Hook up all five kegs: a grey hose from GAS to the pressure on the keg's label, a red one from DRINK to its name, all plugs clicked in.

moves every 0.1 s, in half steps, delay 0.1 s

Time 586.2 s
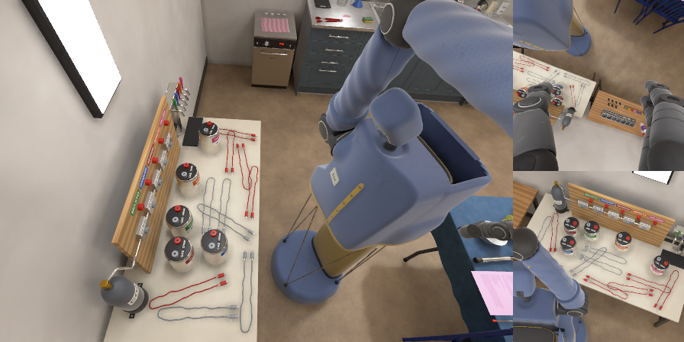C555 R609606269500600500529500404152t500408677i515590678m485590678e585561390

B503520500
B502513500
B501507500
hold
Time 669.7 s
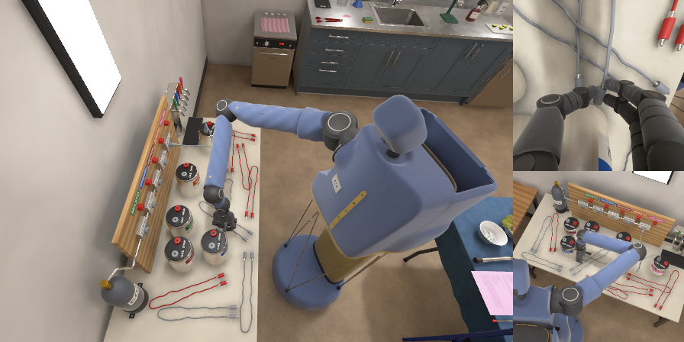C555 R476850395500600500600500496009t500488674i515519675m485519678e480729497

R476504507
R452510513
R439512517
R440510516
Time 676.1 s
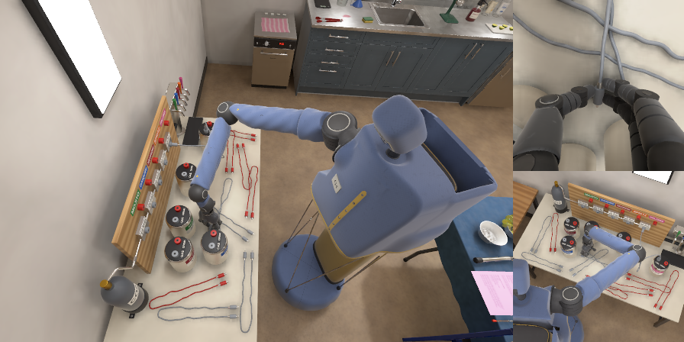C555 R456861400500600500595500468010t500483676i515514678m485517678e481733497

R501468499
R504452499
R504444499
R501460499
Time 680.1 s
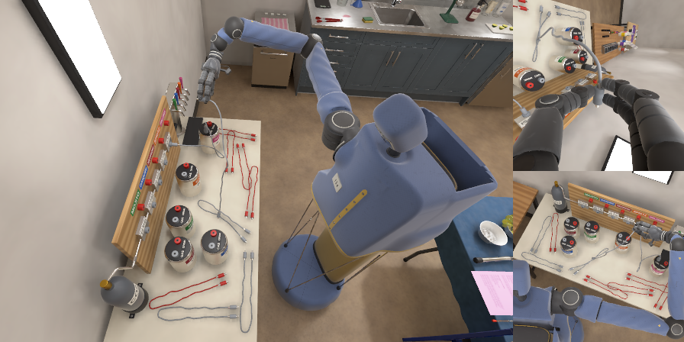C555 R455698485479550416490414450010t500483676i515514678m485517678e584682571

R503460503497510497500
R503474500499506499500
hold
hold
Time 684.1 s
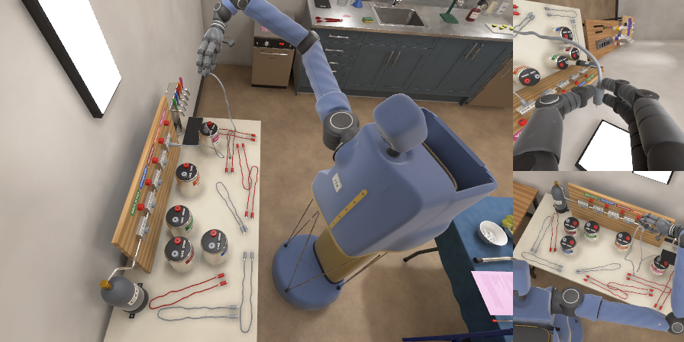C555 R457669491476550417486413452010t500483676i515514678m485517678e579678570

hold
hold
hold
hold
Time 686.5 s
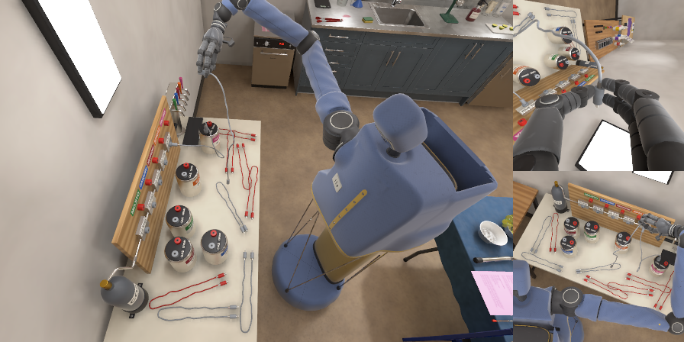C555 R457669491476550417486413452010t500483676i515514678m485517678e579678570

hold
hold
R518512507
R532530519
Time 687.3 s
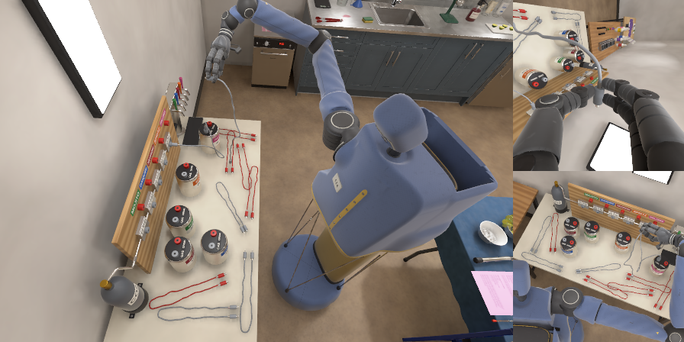C555 R465681497476550417486413452010t500483676i515514678m485517678e593677572

R500622494499502501500
R499622490497504503500
R495616472497506506500
R490610449496506507500
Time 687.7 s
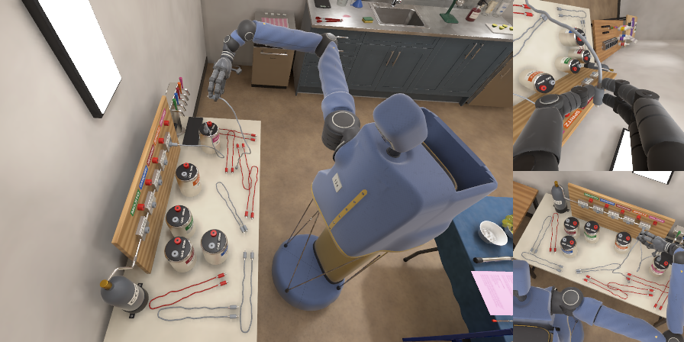C555 R465704496475549416487413453010t500483676i515514678m485517678e603681572

R483598430496506510500
R476592420497506508500e483528503
R470586415500506506500
R467582412503504506500
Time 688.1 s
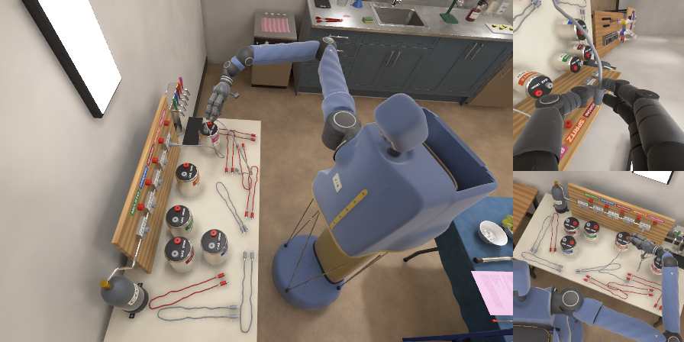C555 R460729481469544416490410457010t500483676i515514678m485517678e603686572

R466578408507502504500
R465574406510502504500
R463570405513500502500
R461568402516498499500
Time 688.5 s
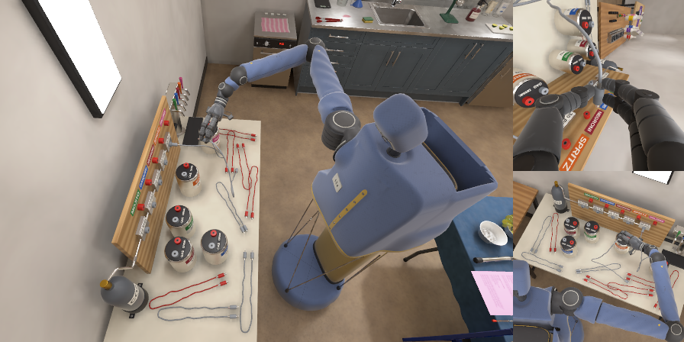C555 R452747462467547418492412452010t500483676i515514678m485517678e589688572

R459564400520498497500
R458562399524496499500
R455556402528494498500
R453554403531494495500
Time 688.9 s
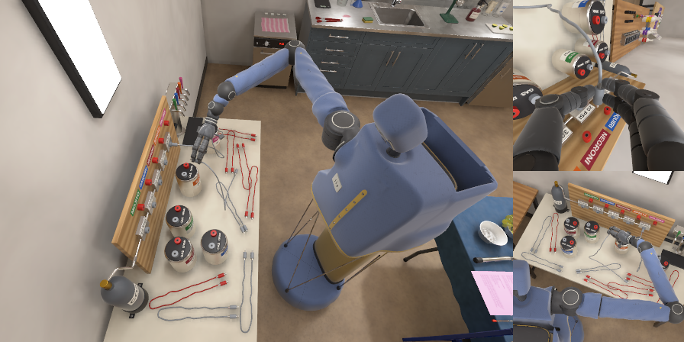C555 R443762441470559425493420440010t500483676i515514678m485517678e563690568

R456546409533494493500
R459540414533492493500e355510434
R460536422533492493500
R460532430535492493500
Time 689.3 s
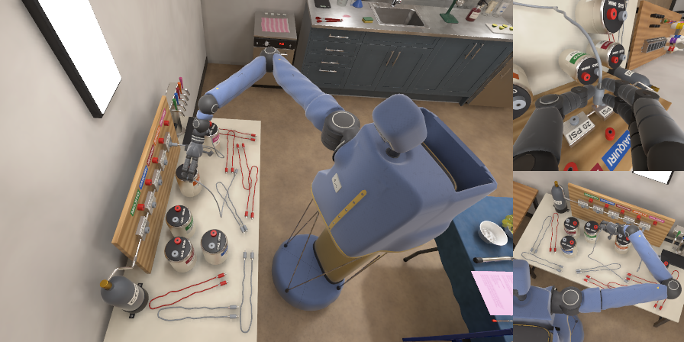C555 R433773423478576439493436423010t500483676i515514678m485517678e532694556

R461532431535494493500
R460528436535494493500
R460530441537492492500
R460528444538492494500
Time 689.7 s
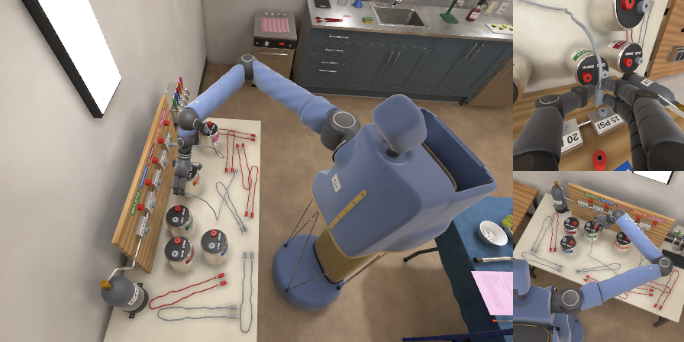C555 R426780411484588456495455411010t500483676i515514678m485517678e504694536

R460528450538494494500
R460528458540494495500e402474370
R460528464538494496500e413470364
R462526473535494496500e427464373
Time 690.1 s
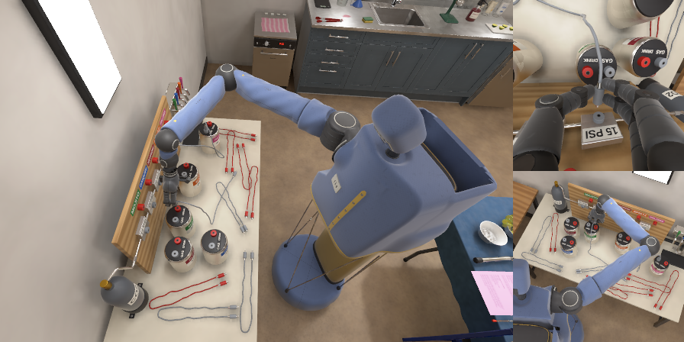C555 R416787402490598480499480402010t500483676i515514678m485517678e482690510

R469522485530496496500e445464392
R483508494517498497500
hold
R504498501501500501500
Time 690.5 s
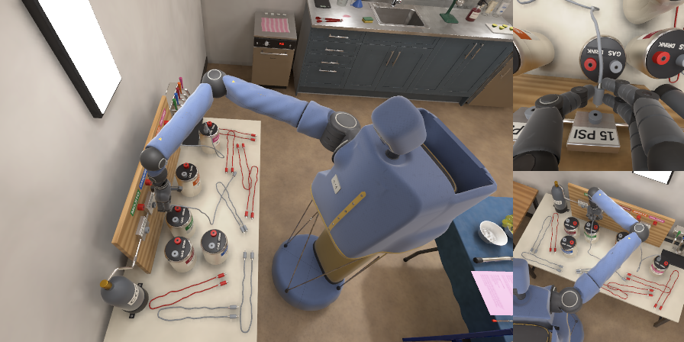C555 R409792398493600500502500400010t500483676i515514678m485517678e470683489

hold
hold
hold
hold
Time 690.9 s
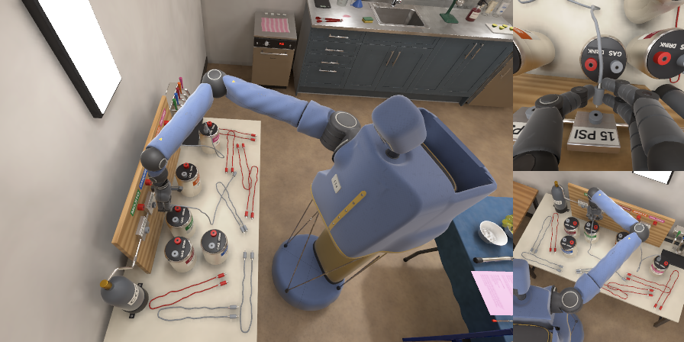C555 R410792398493600500502500400010t500483676i515514678m485517678e470683489

R503496500
R501496501
hold
hold
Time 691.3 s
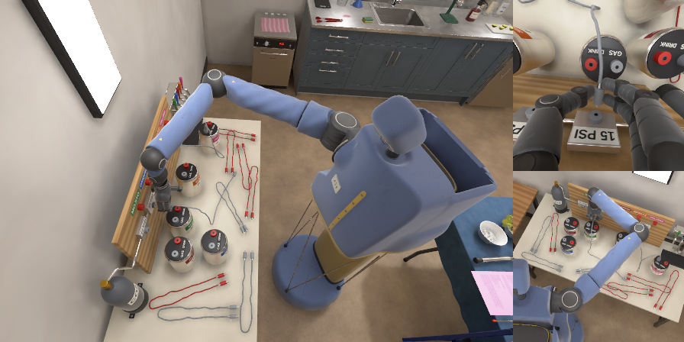C555 R409792398493600500502500400010t500483676i515514678m485517678e470683489

hold
R493492498e496494490
R483488497500498500500e495484486
R480490497e495478483
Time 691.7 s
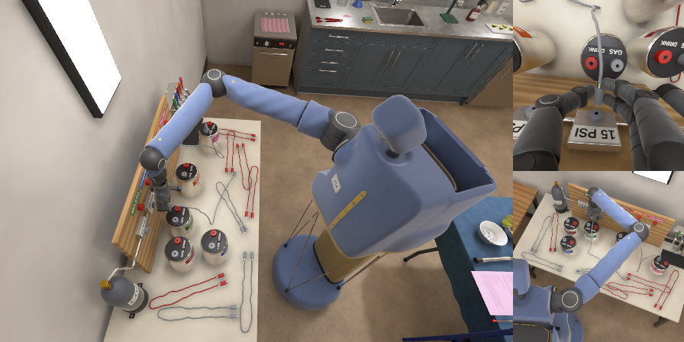C555 R409792398493600500502500400010t500483676i515514678m485517678e470682488

R483498500e496486487
R490502501e496488487
R494502500e496486487
R496502499e496488487
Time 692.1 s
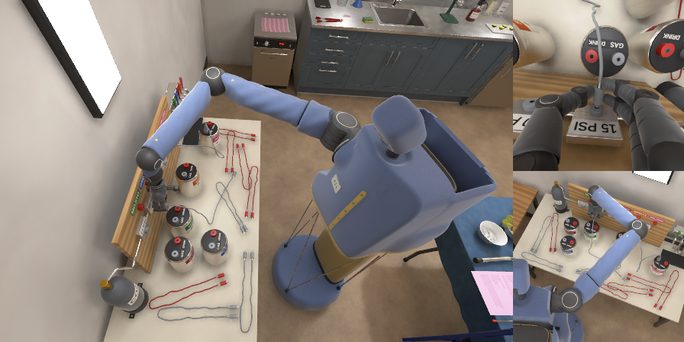C555 R404792398493600500503500400010t500483676i515514678m485517678e469678486

R496502499e495494486
R496500499e496498490
R494498500
R494494500
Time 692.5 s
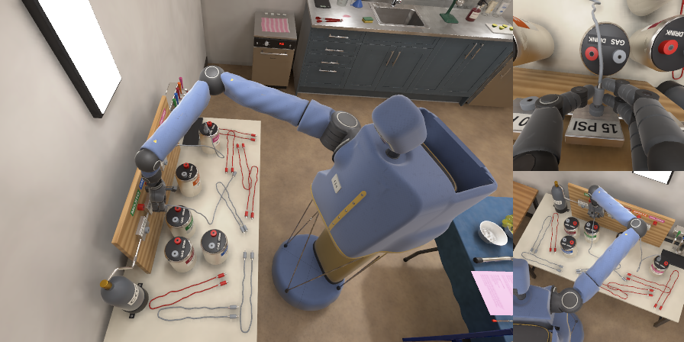C555 R403793398493600500503500400010t500483676i515514678m485517678e469675484

R496494499
R496494499
hold
hold
R490496498
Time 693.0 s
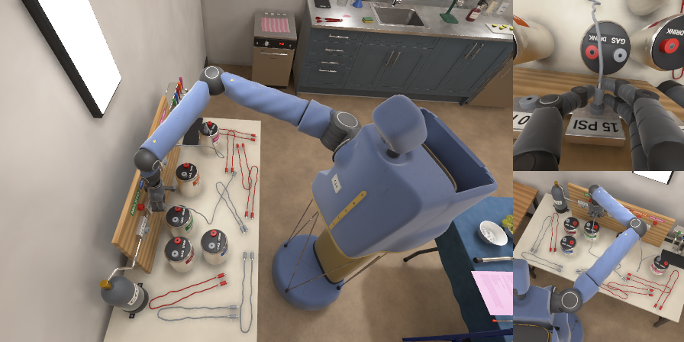C555 R402793399493600500503500400010t500483676i515514678m485517678e468675483

R484496498
R479496498
R476494498
hold
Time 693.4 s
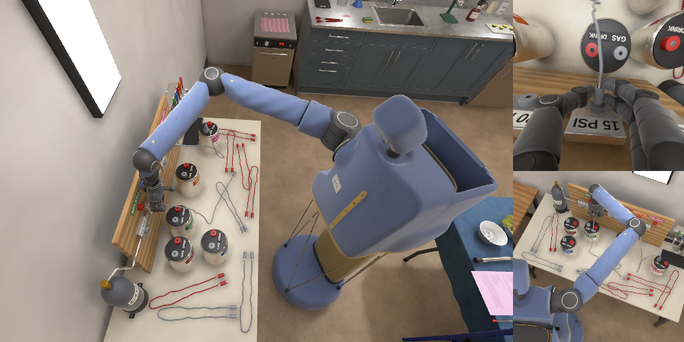C555 R401793399494600500503500400010t500483676i515514678m485517678e468676482

R484496498
hold
hold
R499494499
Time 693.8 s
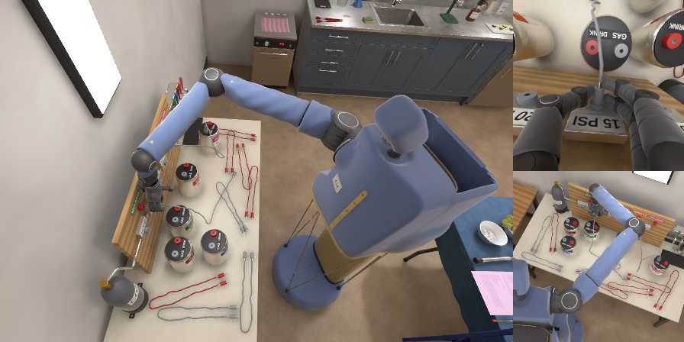C555 R400793399494600500503500400010t500484676i515514678m485517678e468676481

R509492497
R510492499
hold
hold
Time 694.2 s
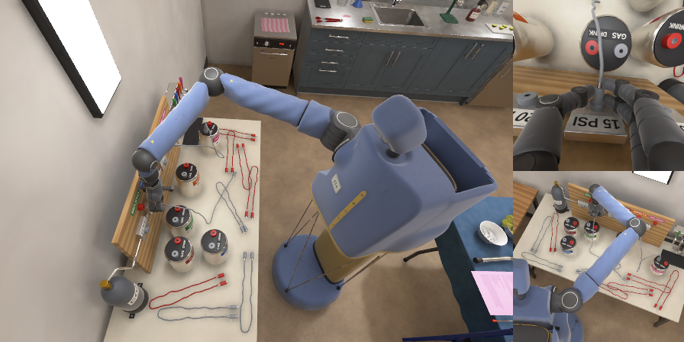C555 R400793399493600500503500400010t500484676i515514678m485517678e468676483

Rt500523489i500484492m500481492
R506494497t500511495i500494497m500491496
Rt500496499i500506499m500502499
Rt500491500i500509500m500506499
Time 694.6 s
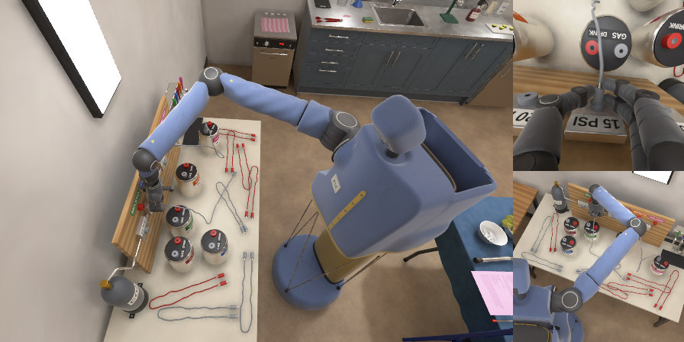C555 R400793399493600500503500400011t500483676i515515678m485518678e468676483

Rt500491501i500510501m500506500
Ri500506501m500505500
Rt500498500
hold
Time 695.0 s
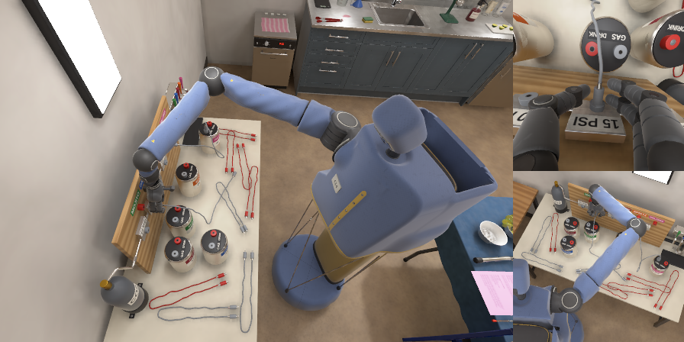C555 R400793399493600500503500400027t500474677i515524678m485524678e468675483

R501498499m500500501
R501496499m500499500
R504492499m500499500
R509484497
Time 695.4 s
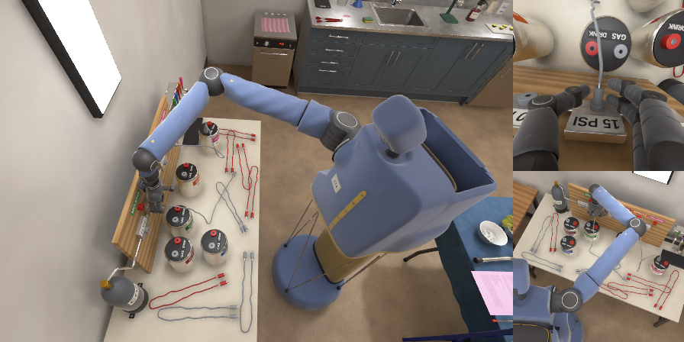C555 R400793399493600500503500400028t500474676i515524678m485524678e468676483

R513474499e503480500
R516464499e504458496
R514464497e504462496
Re501482496
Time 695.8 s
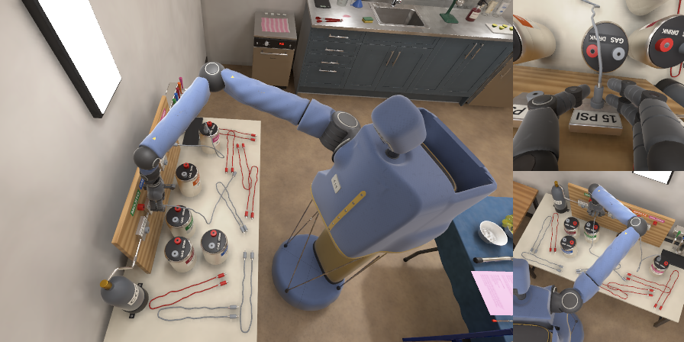C555 R402789399493600500503500400028t500474676i515524678m485524678e469670483

hold
hold
R503498500
hold
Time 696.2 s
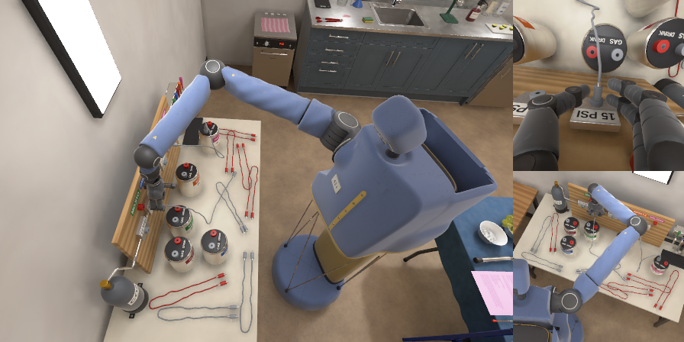C555 R403786398493600500503500400028t500474676i515524678m485524678e469667483

hold
R504494499
hold
hold
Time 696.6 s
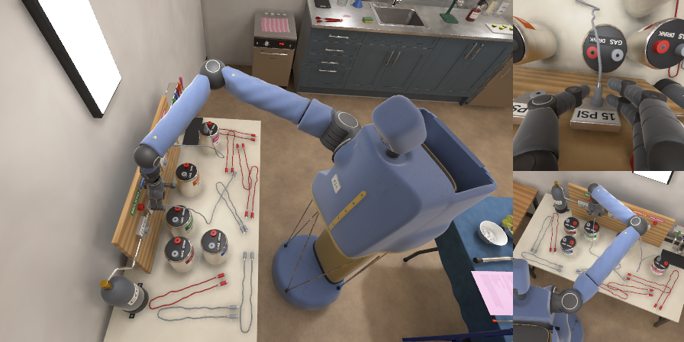C555 R403786399493600500503500400028t500474676i515524678m485524678e470667483

hold
R523490503499512499500
R545484509496524499500
R562486524496534499500
R570496538494542497500
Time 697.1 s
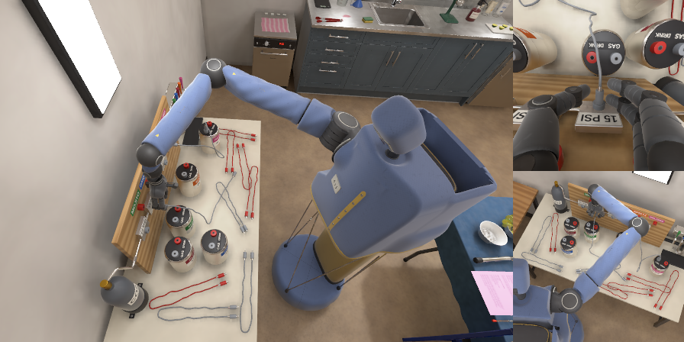C555 R407785400493600499494499400028t500474676i515524678m485524678e471668487

R578510555493548496500e538526583
R581524569492552494500e548530593
R579534576492554494500e555538597
R577538579492552494500e561544597
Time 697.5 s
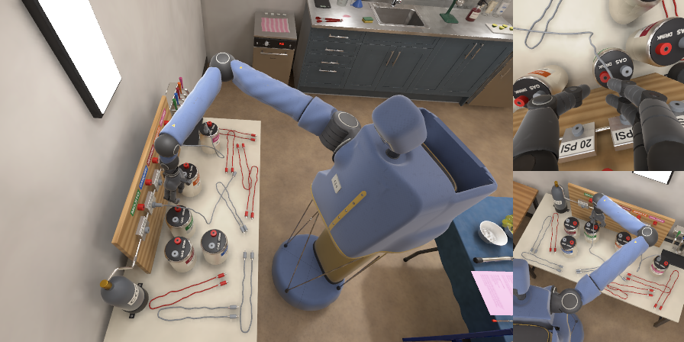C555 R420786409494600497466495406028t500474676i515524678m485524678e480672504

R572540580492550494500e566540594
R569544580493550493500
R568544582493550493500
R568544582492548494500
